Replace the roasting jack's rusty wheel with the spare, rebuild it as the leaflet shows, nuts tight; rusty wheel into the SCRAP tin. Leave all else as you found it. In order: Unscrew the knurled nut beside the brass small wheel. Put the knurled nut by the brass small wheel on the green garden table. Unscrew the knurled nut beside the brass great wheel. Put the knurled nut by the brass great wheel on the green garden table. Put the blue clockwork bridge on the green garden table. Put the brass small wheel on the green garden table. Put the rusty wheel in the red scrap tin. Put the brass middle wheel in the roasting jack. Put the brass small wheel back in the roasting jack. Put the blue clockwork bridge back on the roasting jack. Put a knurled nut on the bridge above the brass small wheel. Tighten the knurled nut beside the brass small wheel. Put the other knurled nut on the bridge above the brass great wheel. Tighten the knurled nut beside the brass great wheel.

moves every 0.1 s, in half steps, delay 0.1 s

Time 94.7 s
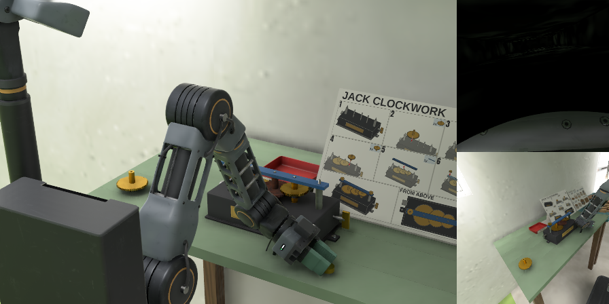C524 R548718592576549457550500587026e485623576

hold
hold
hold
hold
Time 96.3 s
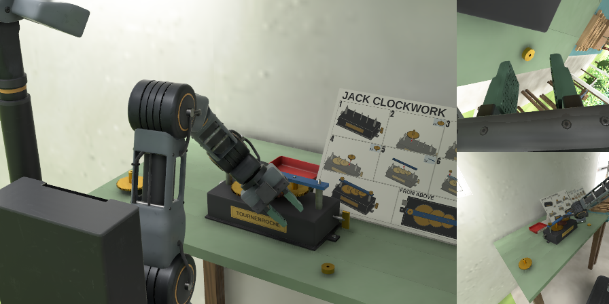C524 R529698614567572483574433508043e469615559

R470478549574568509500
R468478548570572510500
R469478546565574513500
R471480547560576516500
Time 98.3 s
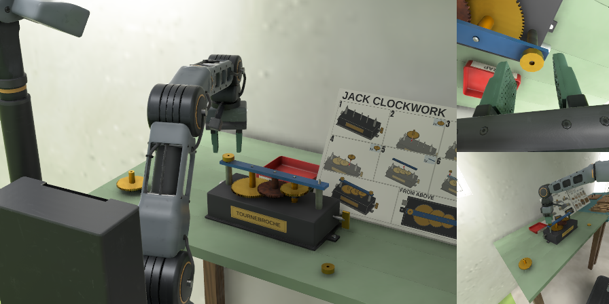C524 R495682666500600500400500505044e474625584

hold
hold
R500502498
R500504498
R502514499
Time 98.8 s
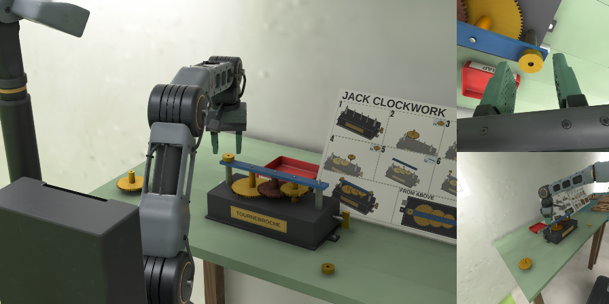C524 R495683666500600500400500505044e474626585

R504526499500500500460
R504530499500500500460
R502526500500500500460
R500516500
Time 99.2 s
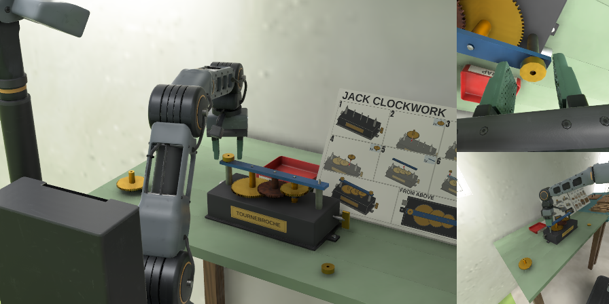C524 R496687666500600500400500505044e474626585

R500506500500500500461
hold
hold
hold
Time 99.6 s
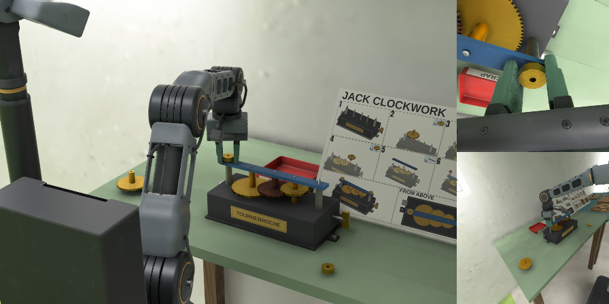C524 R496689666500600500400500505027e474626586

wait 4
R500502500500454498500
R500500500500406498500
R500500500500390498500
R500502500500390498500
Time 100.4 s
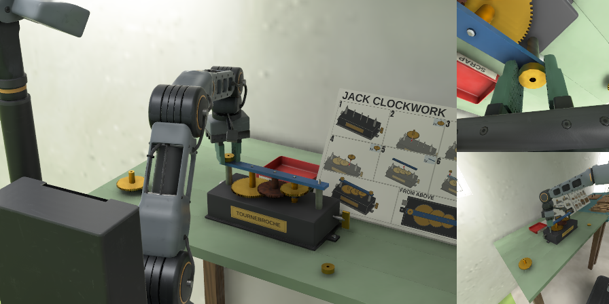C524 R496689666500600500408500461027e474626585

R502502500500390498500
R502502500500390498500
R502500500500390498500
R502500500500390498500
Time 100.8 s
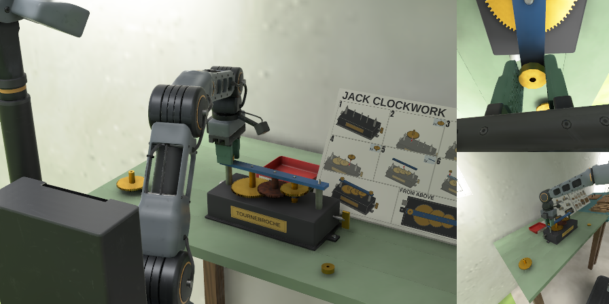C524 R495689666500600500467500406027e474626585

R500502500500390500500
R500502500500388500500
R500502500500388500500
R500502500500390498500
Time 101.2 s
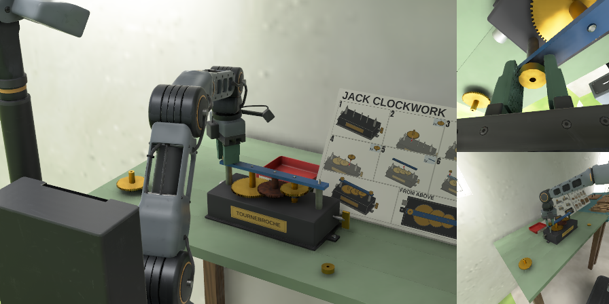C524 R495689666500600500548500412027e474626585

R500502500500390498500
R500500500500390500500
R500502500498390500500
R500502500500388498500
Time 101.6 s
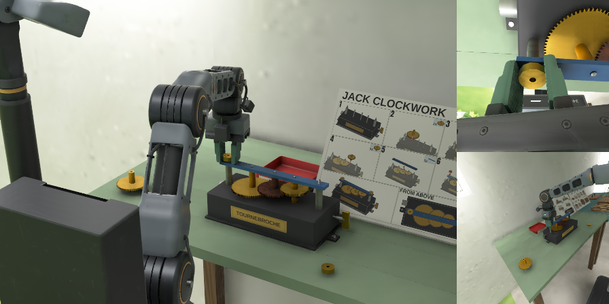C524 R496689666499600500597501476027e474626585

R500502500500388498500
R500502500500390498500
R500500500500390498500
R500500500500390498500
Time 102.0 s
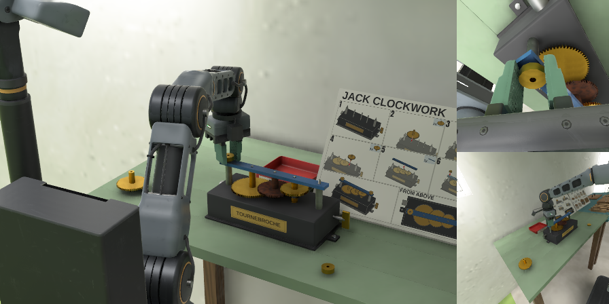C524 R496689666500600500583500556027e474626585

R500500500500390498500
R500502500500390500500
R500502500500388500500
R500502500500388498500
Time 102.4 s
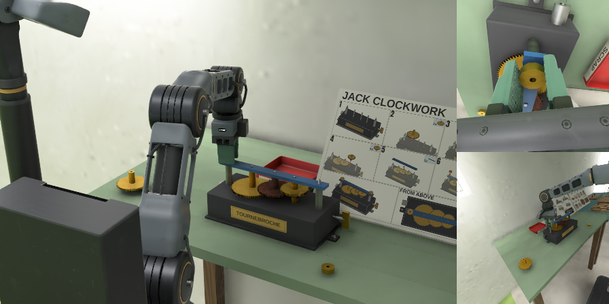C524 R496689666500600500514500599026e474626586

R500502500500390498500
R500500500500396498512
R500502500500428498500
R500502500500468500500
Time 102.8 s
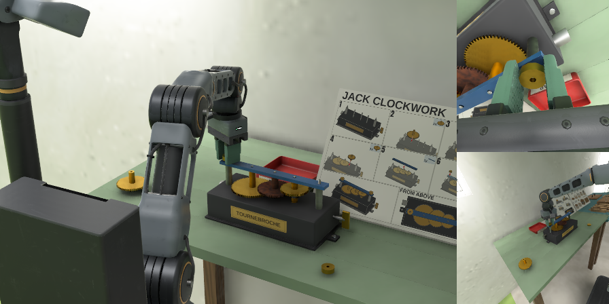C524 R496689666500600500440500580026e474626585

R500502500500508500500
R502502500500538500500
R500500500500572500500
R500502500500598500500
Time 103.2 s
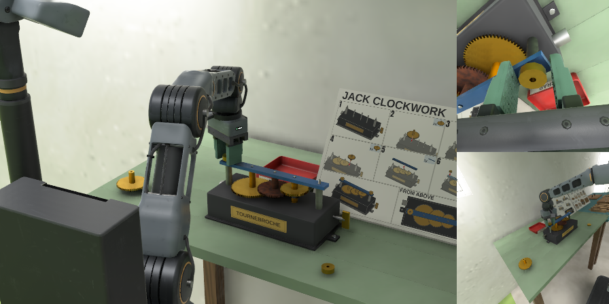C524 R496689666500600500451500587038e474626586

R500502500500608500500
R500502500500610500500
R500502500500610502500
R500502500500610502500
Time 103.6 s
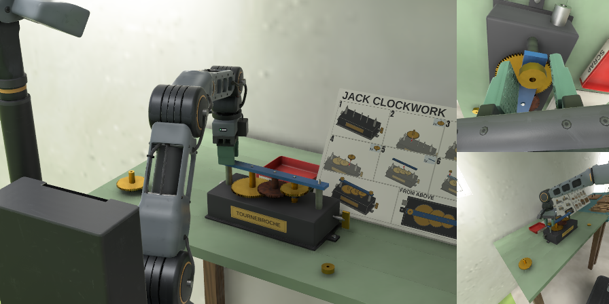C524 R496689666500600500529500596038e474626586

R500502500500612500500
R500502500500612500500
R500502500500610502500
R502502500500610502500
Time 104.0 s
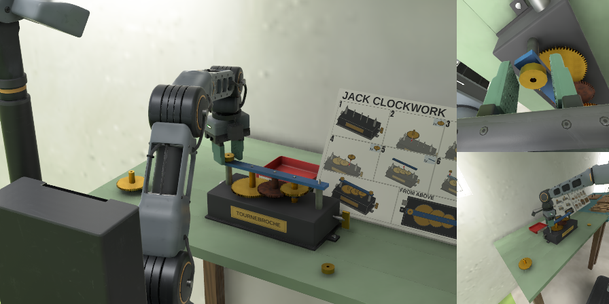C524 R495689666500600500591500542038e474626586

R500502500500610500500
R500500500500610500500
R500500500500610500500
R500502500501610502500
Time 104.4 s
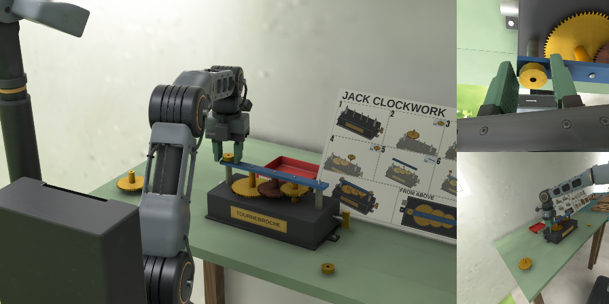C524 R496689666500600500592500461038e474626586

R500504500501610502500
R500502500500612500500
R500502500500612500500
R500502500500610502500
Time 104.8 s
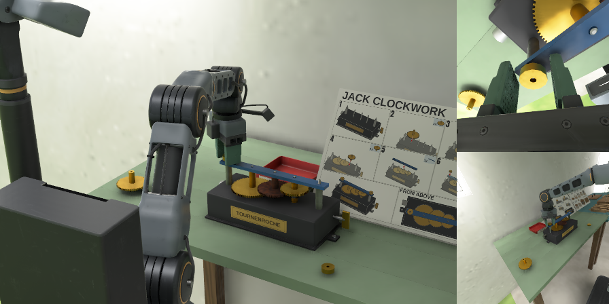C524 R496689666500600500532500405038e474626585

R500502498500610502500
R500502500500610500500
R500500500500610500500
R500502500502610500500
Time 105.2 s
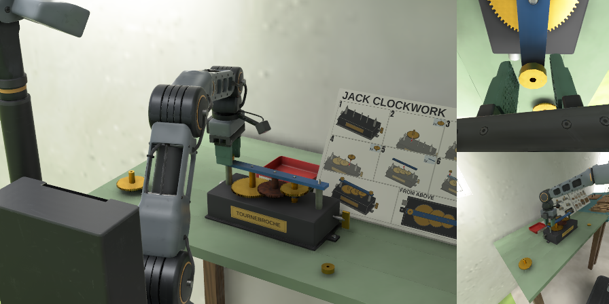C524 R496689666500600500452500412038e474626585

R500502500502610500500
R500502500500608502462
R500502500500598502500
R502502500500582500500
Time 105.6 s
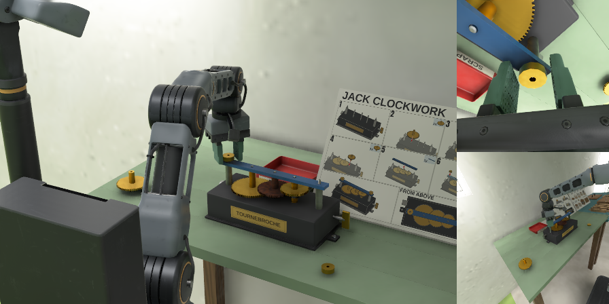C524 R496689666500600500403500475038e474626585

R500500500500548500500
R500502500500516500500
hold
hold
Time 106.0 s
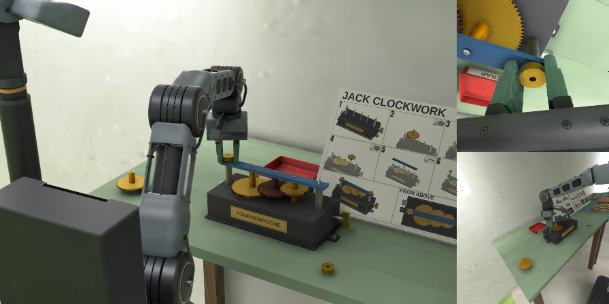C524 R496689666500600500400500505027e474626585

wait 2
R500502500500454500500
R500502500500406500500
R500502500500390498500
R500502500500390498500
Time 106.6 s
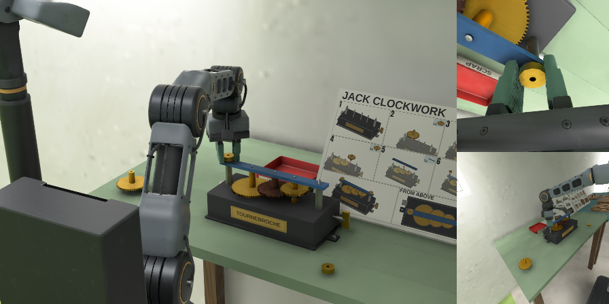C524 R496689666500600500404500471026e474626585

R500502500500390498500
R502502500500390498500
R502502500500390498500
R502502500500390498500
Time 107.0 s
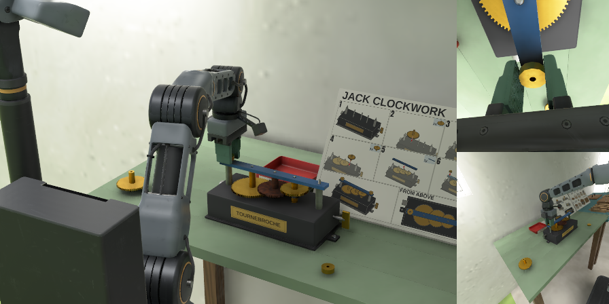C524 R495689666499600500457500410026e474626585

R502502500500388498500
R502502500502388499500
R502502500502390499500
R502502500502390499500
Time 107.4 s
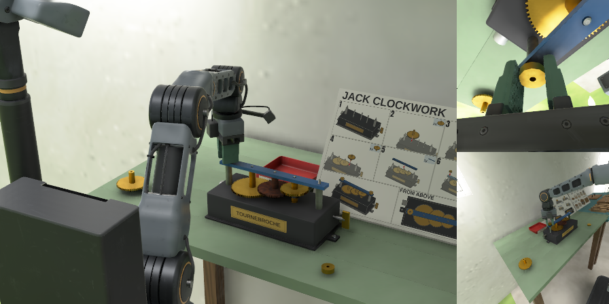C524 R495688666499600499539500408026e474626586

R500502500502390499500
R500502500502390499500
R500502502502390499500
R500502502500388498500
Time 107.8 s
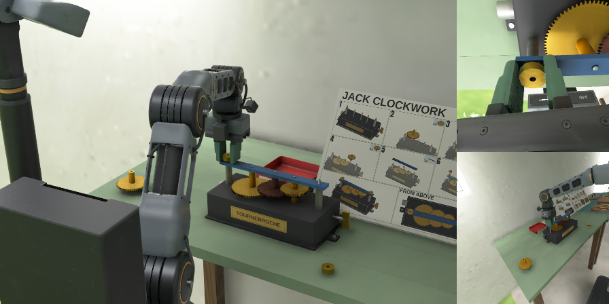C524 R495688666499600500594500466026e474626586

R500502502500388498500
R500502500500390498500
R500502500500390498500
R500502500500390498500
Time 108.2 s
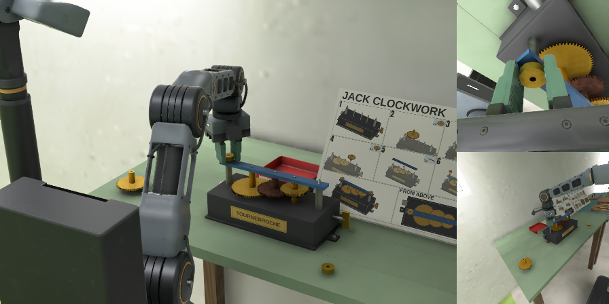C524 R496688666499600499588501548026e474626586

R500502500502390499500
R500502500502388499500
R500502500500388498500
R500502500500390498500
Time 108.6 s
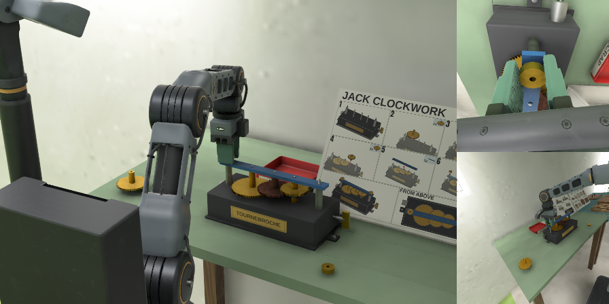C524 R496688666499600499524501597026e474626586

R500502500502390499500
R500502500502396499512
R500502500500428498500
R500502500500468500500
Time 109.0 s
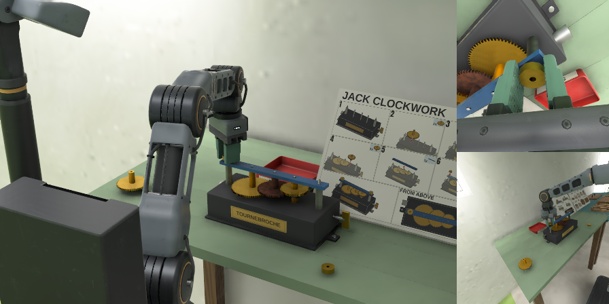C524 R496688666500600499445501584026e474626586

R500502500502508500500
R502502500502540500500
R500502500500572500500
R500502500500598500500
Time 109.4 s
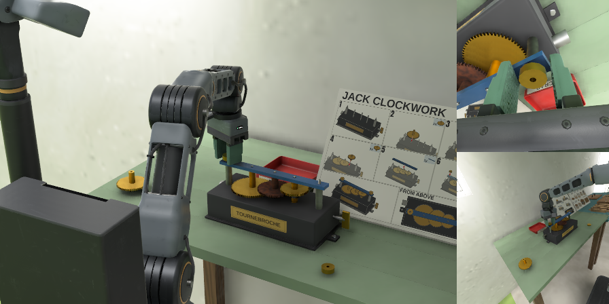C524 R496688666500600500445500584038e474626586

R500502500500608500500
R500502500500610500500
R500502500500610500500
R500502500501610502500
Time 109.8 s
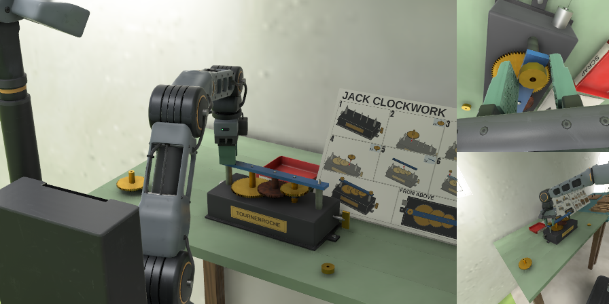C524 R496689666500600499519501598038e474626586

R500502500501610502500
R500502500500610500500
R500502500500610500500
R500500500500612502500
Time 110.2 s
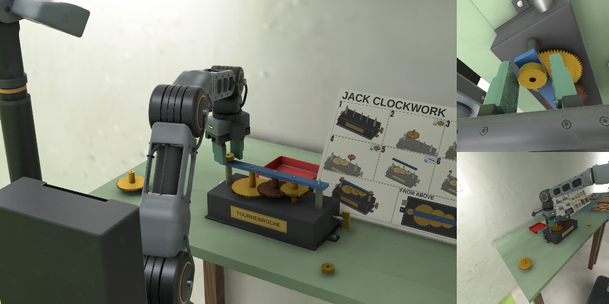C524 R496689666500600500586500552038e474626585

R500500500500612502500
R500502500500610500500
R500504500500610500500
R500502500500610502500
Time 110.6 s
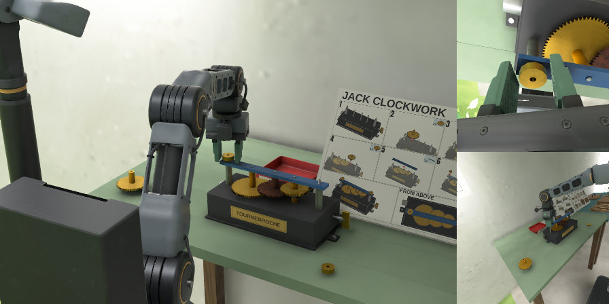C524 R496688666500600500596500471038e474626585

R500502500501610502500
R500502500502610500500
R500502500500610500500
R500502500500610502500
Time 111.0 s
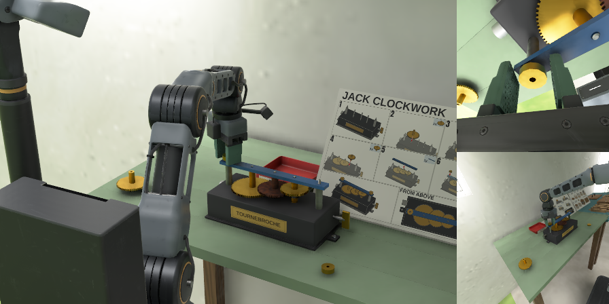C524 R496688666500600501542501409038e474626585

R502502500500610502500
R502502500500610500500
R500502500500612500500
R498502500500612500500
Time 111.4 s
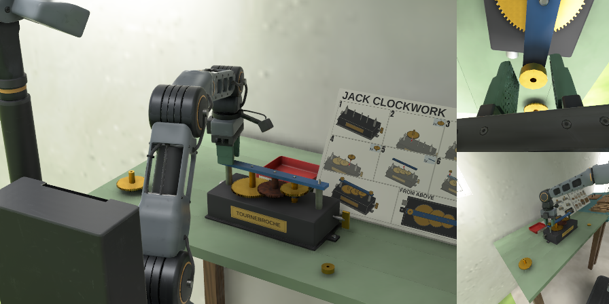C524 R496689666500600500461500408038e474626585

R500500500502610500500
R500502500502608500462
R500502500500598502500
R500502500500580502500
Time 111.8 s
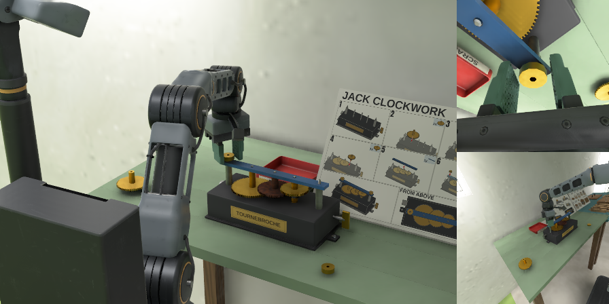C524 R496688666501600500406501467038e474626585

R502502500500548500500
hold
hold
hold
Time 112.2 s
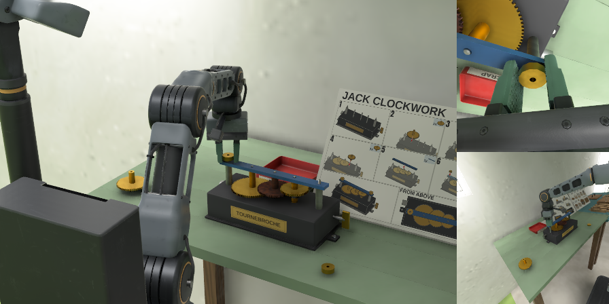C524 R496688666500600500400500505027e474626585

hold
hold
R500502500500454500500
R500502500500408500500
R500502500500390498500
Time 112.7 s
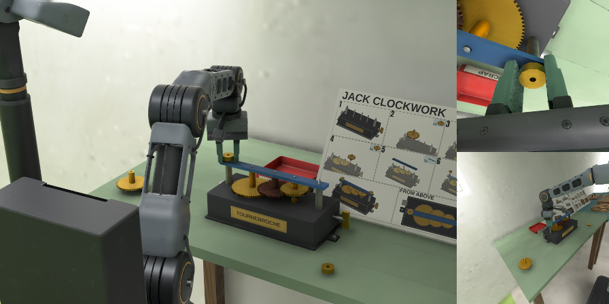C524 R496688666500600500400500491026e474626585

R500502500500390498500
R500502500500390498500
R500502500500390498500
R502502500500388498500
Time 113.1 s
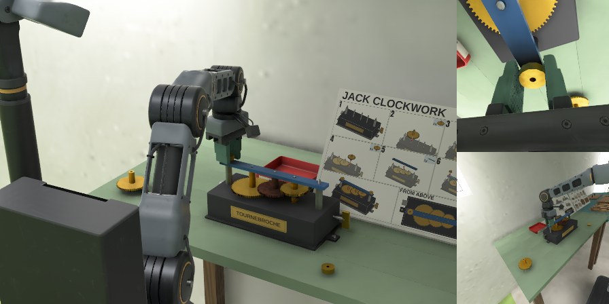C524 R495688666500600500439500421026e474626585

R502502500500388498500
R502502500500390498500
R500502500500390498500
R500502500500390498500
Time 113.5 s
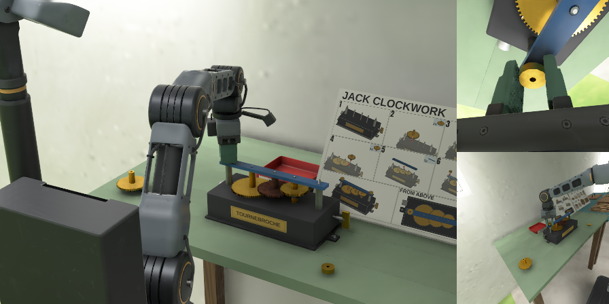C524 R495688666500600500518500402026e474626585

R500502500500390498500
R500502500500388498500
R500502500500388498500
R500502500500390498500
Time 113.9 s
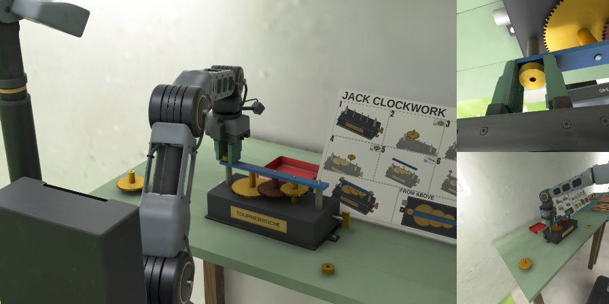C524 R496688666500600500585500448026e474626585

R500502500500390498500
R500502500500390498500
R500502500500390498500
R500502500500390498500
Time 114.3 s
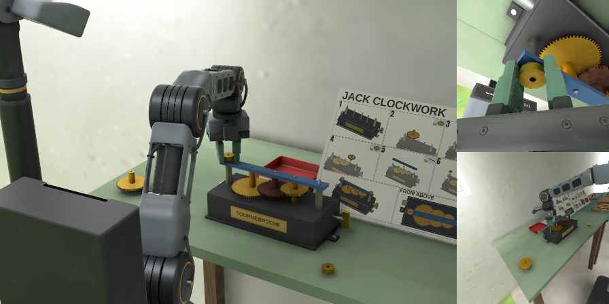C524 R496688666499600500596501528026e474626585

R500502500500388498500
R500502500500388498500
R500502500500390498500
R500502500502390499500
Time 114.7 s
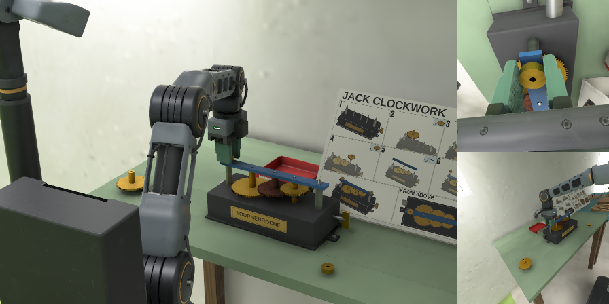C524 R496688666499600499543501590026e474626586

R500502500502390499500
R500502500500390498500
R500502500500396498512
R500502500502428499500
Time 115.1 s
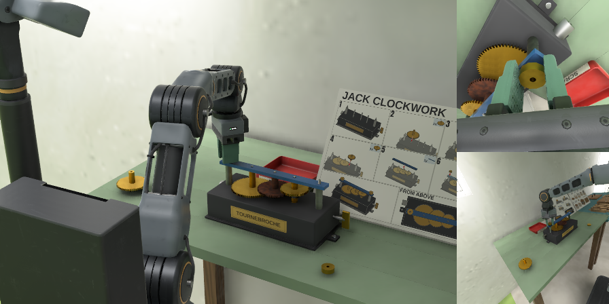C524 R496688666500600499462501593026e474626586

R500502500502468500500
R500502500500506500500
R502502500500538500500
R500500500500572500500
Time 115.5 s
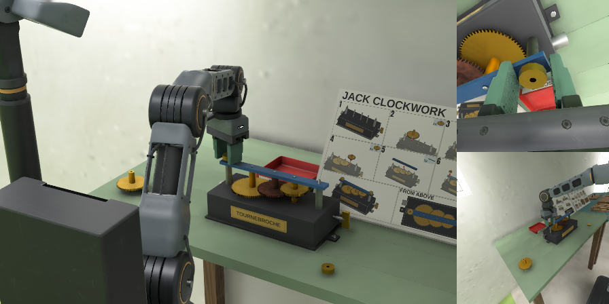C524 R496688666500600500437500578038e474626586

R500500500500598500500
R500502500500610500500
R500502500500610500500
R500502500500610500500
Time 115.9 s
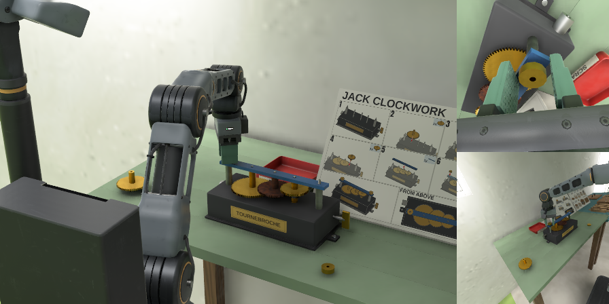C524 R496688666500600500499500600038e474626586

R500502500500610500500
R500502500501610502500
R500502500501610502500
R500502500500612502500
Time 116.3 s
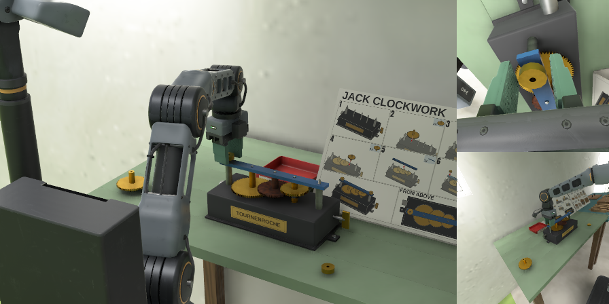C524 R496688666500600500573500568038e474626585

R500502500500612500500
R500502500500610500500
R500502500500610502500
R500502500500610502500
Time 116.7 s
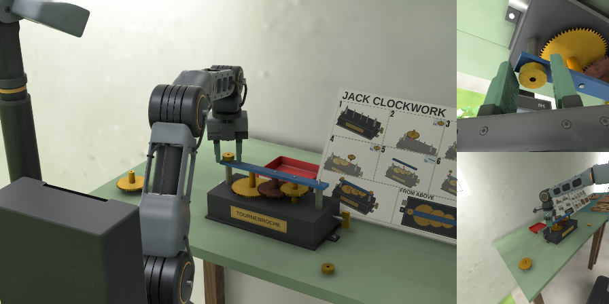C524 R496688666500600500600500491038e474626585

R500502500500610500500
R500502500500610500500
R500502500501610502500
R502502500501610502500
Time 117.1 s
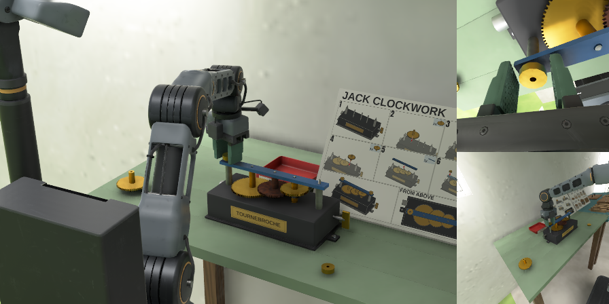C524 R495688666500600500560500420038e474626585

R500500500500610500500
R500502500500610500500
R500502500500610500500
R500502500500612502500
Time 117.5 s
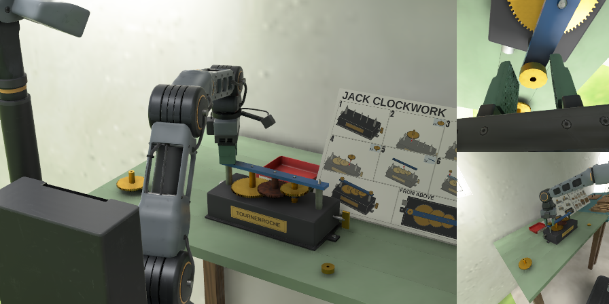C524 R495688666500600500482500402038e474626585

R500502500500612502500
R500502500500610500500
R500502500500608500462
R500502500502598500500
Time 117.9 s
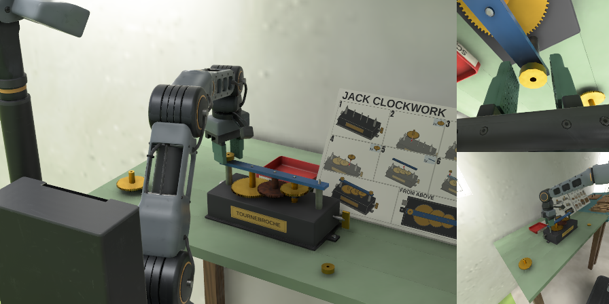C524 R496688666500600500414500448038e474626585

R500502500502580500500
R500502500500548500500
R500502500
hold
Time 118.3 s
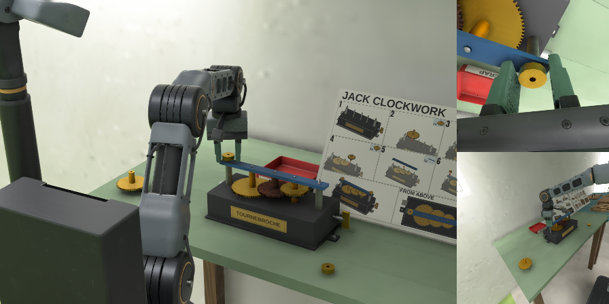C524 R496688666500600500400500504030e474626585

hold
hold
hold
R500502500500454500500
R500502500500408500500
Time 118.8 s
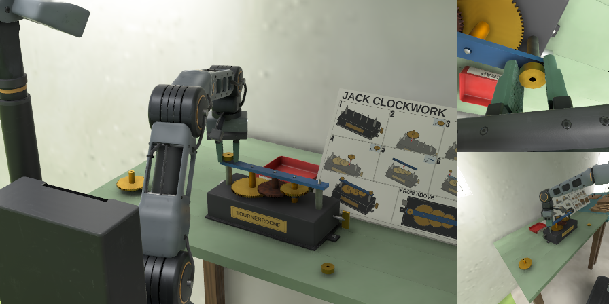C524 R496688666501600500400501505026e474626585

R500502500500390500500
R500502500500390500500
R500502500500390498500
R502502500500390498500
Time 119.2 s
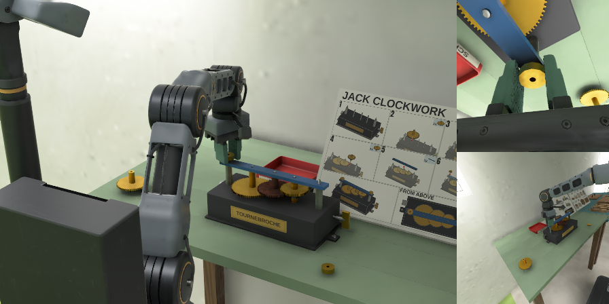C524 R495688666500600500424500435026e474626585

R502502500500388498500
R502500500500388498500
R502502500500390498500
R502502500500390498500
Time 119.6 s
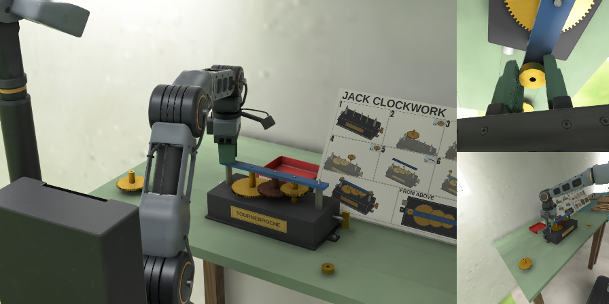C524 R495688666499600500498500400026e474626585

R502502500500390498500
R502502500502390499500
R502502500502390499500
R501502502502388499500
